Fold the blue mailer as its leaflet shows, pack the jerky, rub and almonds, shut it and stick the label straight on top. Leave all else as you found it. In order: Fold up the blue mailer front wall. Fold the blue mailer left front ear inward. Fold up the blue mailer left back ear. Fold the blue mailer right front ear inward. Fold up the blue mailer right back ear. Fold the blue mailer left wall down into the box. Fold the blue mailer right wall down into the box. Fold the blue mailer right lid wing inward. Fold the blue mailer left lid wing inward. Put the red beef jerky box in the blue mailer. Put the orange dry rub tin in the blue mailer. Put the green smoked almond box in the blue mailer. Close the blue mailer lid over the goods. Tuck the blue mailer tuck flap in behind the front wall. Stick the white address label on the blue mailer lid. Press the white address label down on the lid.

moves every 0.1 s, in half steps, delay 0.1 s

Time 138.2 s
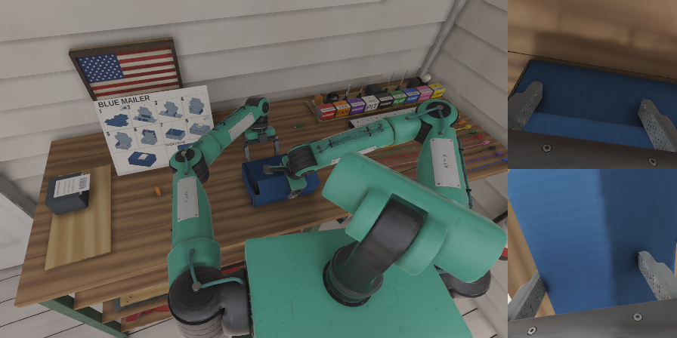C551 R533699396491594534476465590101e625624392 L513711431513590457596500528110e455657376

R487502545499500498500
R487508548485500494500
R487514548475500491500
R492520532468502492500
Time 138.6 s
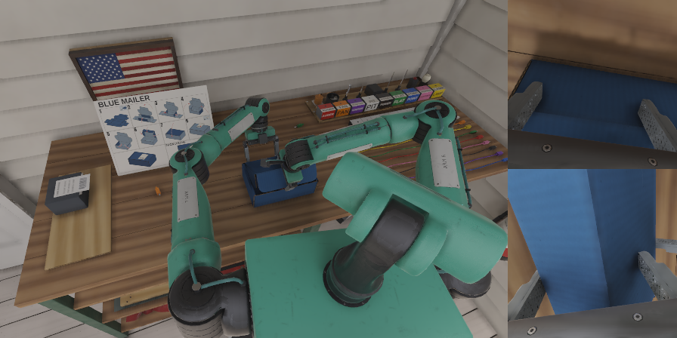C551 R531699404492595531475468591102e623625393 L513711431513589457596500528110e455657376

R497522512467502490500
R502522499470500490496
R504524492473500491510
R505522484473500491504
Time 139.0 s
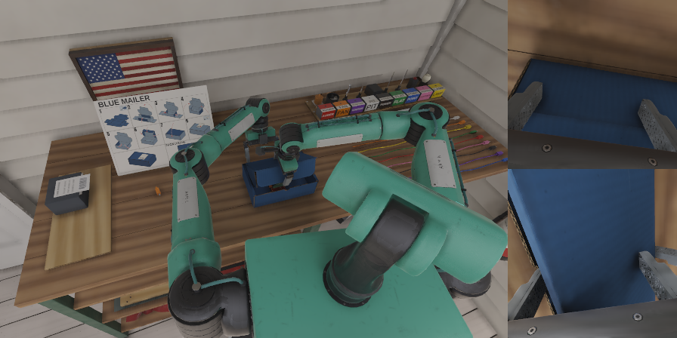C551 R530701408496599514474485596100e621628394 L514711430513589456596500527110e455658376

R505520484474500492507
R505514481480500493500
R505514481482500493500e490510503
R505520481
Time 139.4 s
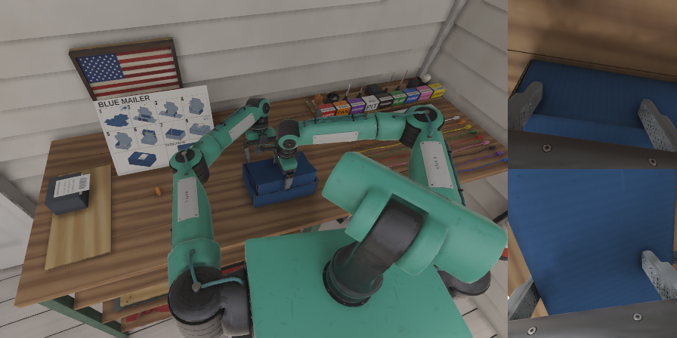C551 R531704405499600501474499597108e620630394 L514711430512589456596500527110e455658376

R505520484492500496500
hold
hold
R502506496
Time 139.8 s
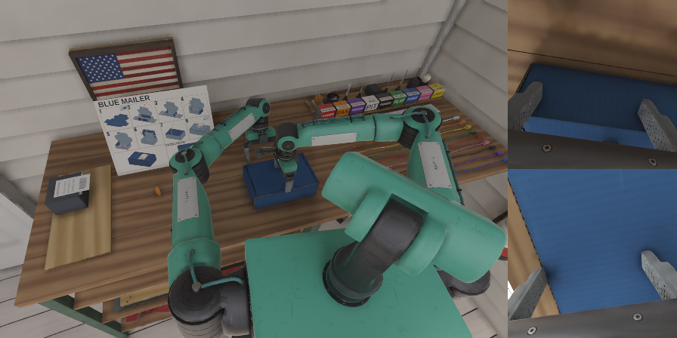C551 R531706403501600497474503596108e620631394 L514711430512589456596500526110e455658376

hold
R502506496497500500503
R502508496
R500512497
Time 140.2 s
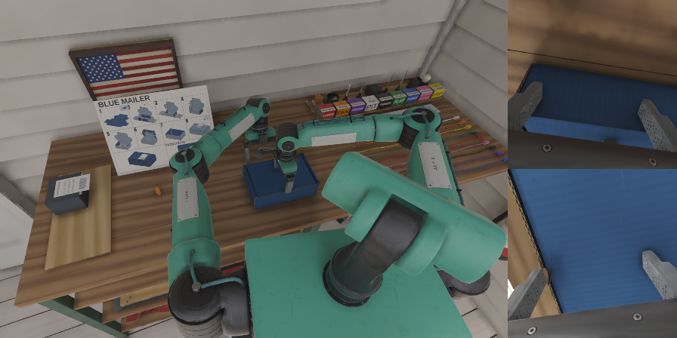C551 R531707403500600497474503596110e620632394 L514711430512589456596500527110e455658376

hold
hold
R502484496 L488496504503498500500
R503458498498500497492 L472488509506496501487
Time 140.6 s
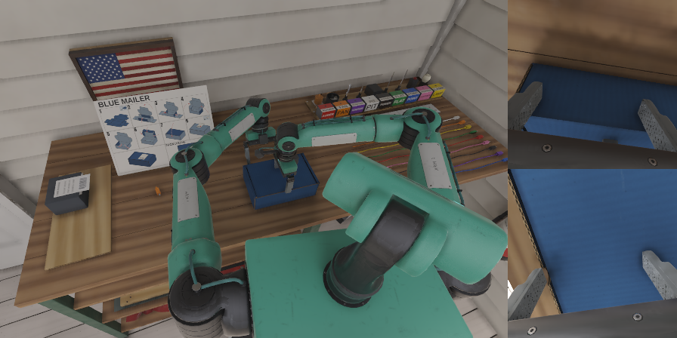C551 R531706403500600497474503596110e620631394 L513711430512589457596500527110e455658376

R511444504 L443470498510496503500
R522450509500500500472 L418454482516498505476
R544460521503500500500e541480488 L395444472520500507500
R561470534503500500475e553484484 L386442469522500509489
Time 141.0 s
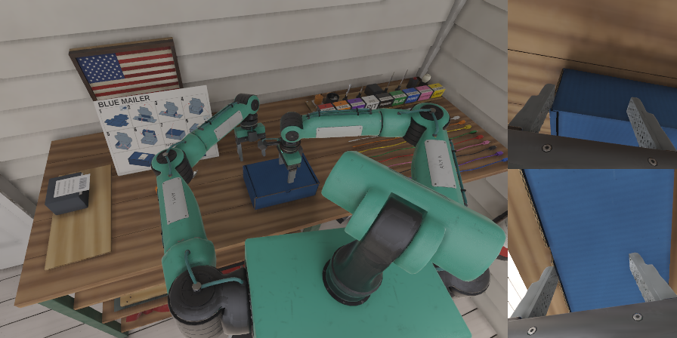C551 R536696406501600497474503596081e625626392 L497703429510594467596500528083e437653370

R577476544503500500500e564492481 L381446470520500510500e395462449
R585476548503498500471e569496478 L376454469515502513493
R588476549506498501500e569498475 L372466467511502517500
R586476550506500501476e563498474 L368476466506502521495
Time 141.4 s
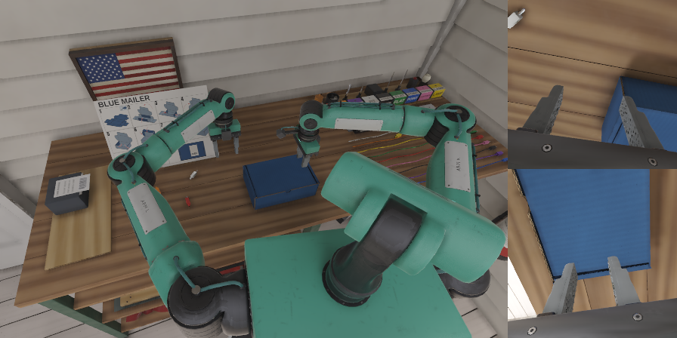C551 R553691416500600500473500596031e640624387 L471694423501598479596505528065e416646358

R578478546e555502476 L365486465503502523500e440462448
R566480537503498500500e544502479 L364492464499502526494e448462449
R540488522e523500487 L364494464498500527500e452466451
R515494506 L364496464498500527495e459466453
